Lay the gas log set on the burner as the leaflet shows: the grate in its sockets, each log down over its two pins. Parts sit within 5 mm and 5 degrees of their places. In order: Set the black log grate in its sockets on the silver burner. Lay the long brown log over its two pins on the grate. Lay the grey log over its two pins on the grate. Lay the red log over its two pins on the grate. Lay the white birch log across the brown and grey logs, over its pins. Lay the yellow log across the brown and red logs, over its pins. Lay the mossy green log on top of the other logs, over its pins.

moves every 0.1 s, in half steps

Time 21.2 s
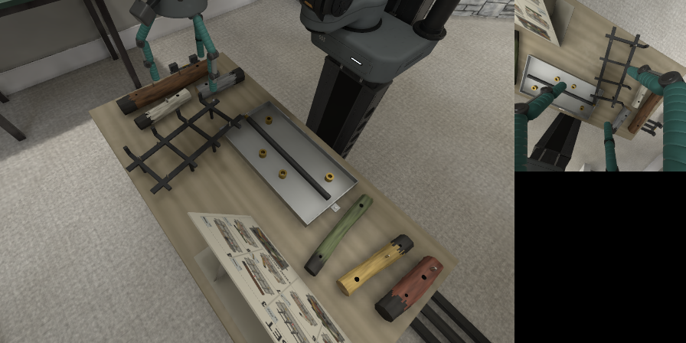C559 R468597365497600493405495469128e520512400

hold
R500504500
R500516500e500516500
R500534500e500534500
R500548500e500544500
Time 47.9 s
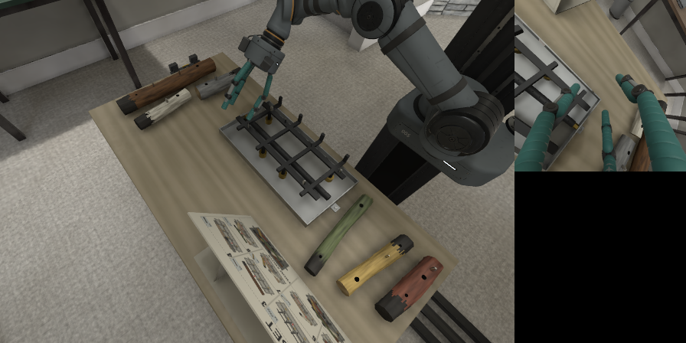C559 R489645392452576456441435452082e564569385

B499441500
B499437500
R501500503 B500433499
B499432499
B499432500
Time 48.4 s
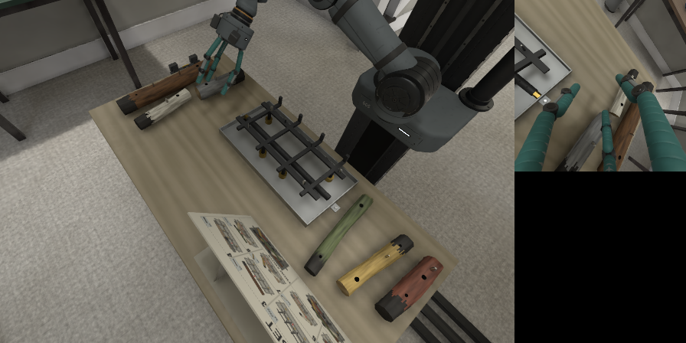C559 R467646419452576456441435452082e542569412

B500434500
B499436500
B499441500
B500447500
B500455500
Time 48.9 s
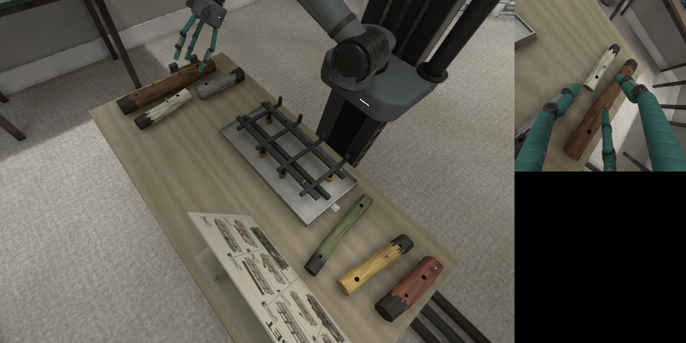C559 R446645446452576456441435452082e521569438

B500463500
B500471500
B499481500
B499491500
hold
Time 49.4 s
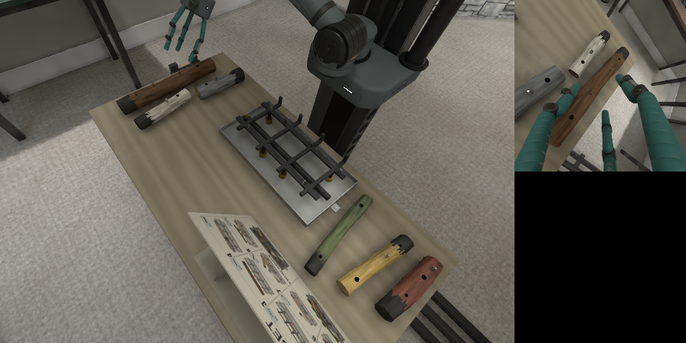C559 R437646456452576456441435452082e512570449

hold
hold
hold
hold
hold
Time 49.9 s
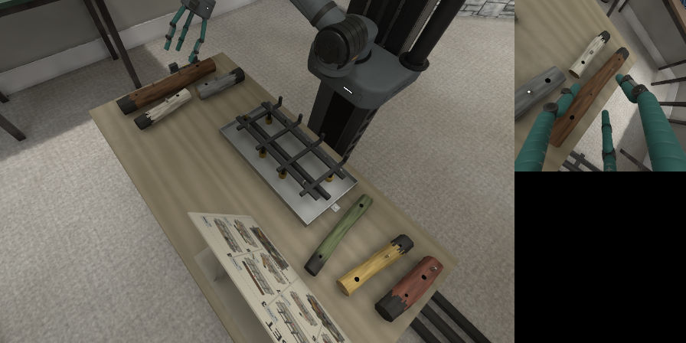C559 R438645456452576456441435452082e512569449

R492506493
R481512487
R468522476502500501500
R455530470504502501500
R444538458
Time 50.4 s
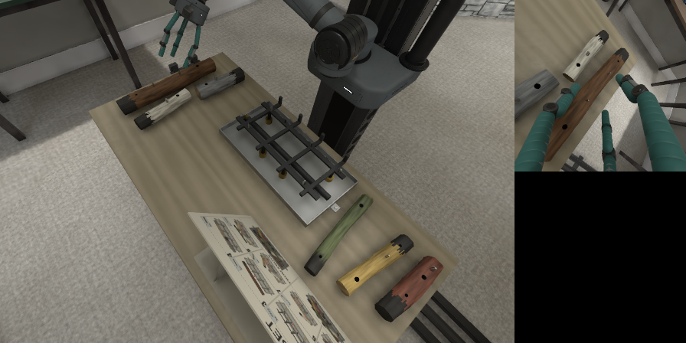C559 R432649452452576456441435451082e508573447

R439544456504502501500
R440550459
R451552464
R465556473501502503500
R475556481
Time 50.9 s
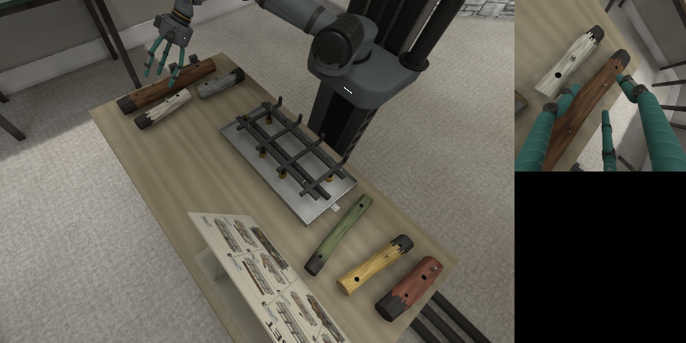C559 R417663441451577458441436451082e498583442

R485546487
R492532493
R497516497
hold
hold
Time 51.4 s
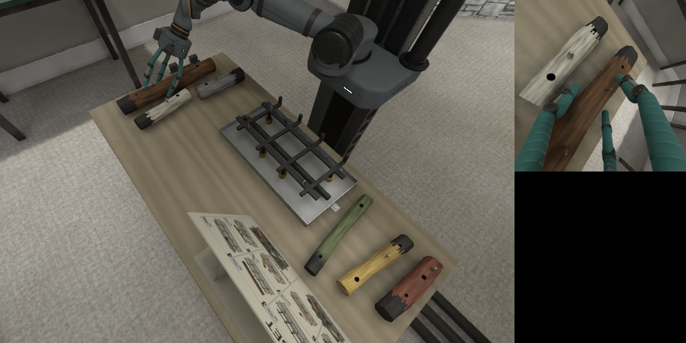C559 R415671439450576459441436451082e496588441

R500500500500500500460
R500500500500500500460
R500500500500500500460
R500500500500500500460
R500500500500500500460
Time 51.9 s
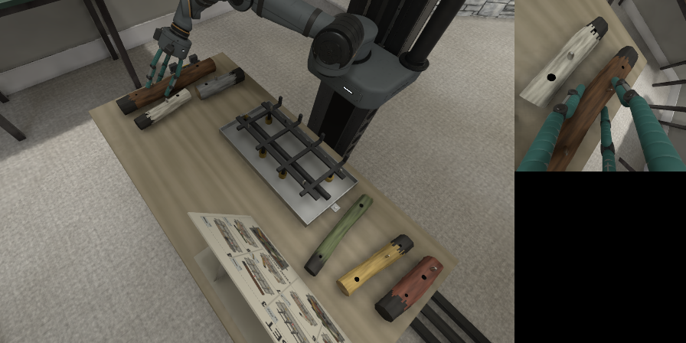C559 R415671439451576459441436451063e496588441

R499500502502500501460
R499498502502500501460
R499498502500500500460
hold
hold
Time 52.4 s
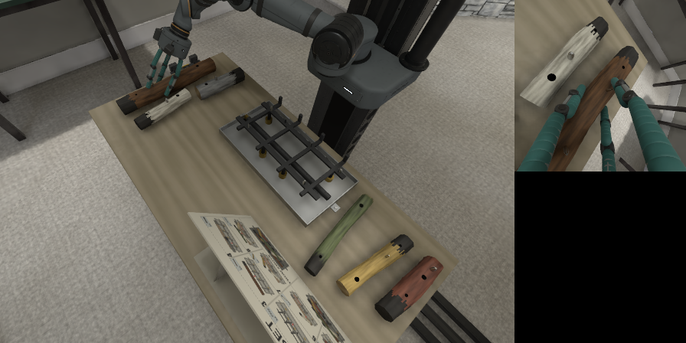C559 R415671439451577459441436451060e496588441

hold
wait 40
R499488502
R499476502
R500456500
R503444499
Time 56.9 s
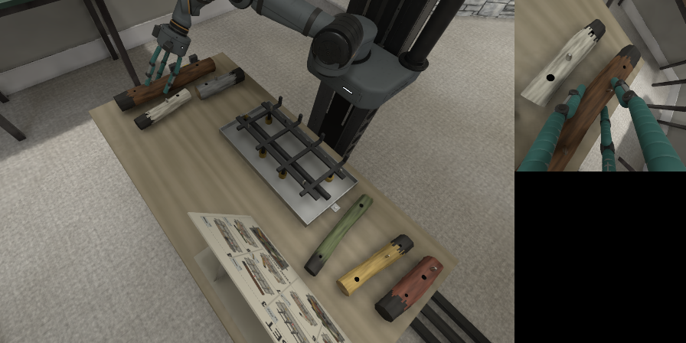C559 R415667439450576459442435451060e497586441

R500438500
R501436503
R501448503
R504464501
R503482499e504496495
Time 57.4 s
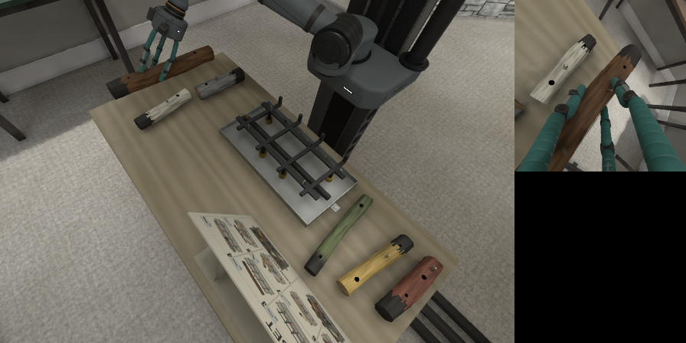C559 R415654439450576458442435451060e498578440

hold
hold
R501494503
R504492501503500499500
R513486494503504499500
